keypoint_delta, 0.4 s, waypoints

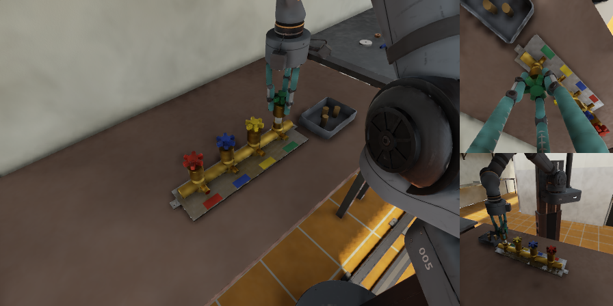R 122 419 563, 1 100 0, 55 -1 -83, 38. Base. Camera 552, -4 74 67, 100 6 0

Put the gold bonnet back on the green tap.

R499503501504500493494501508 B500500500
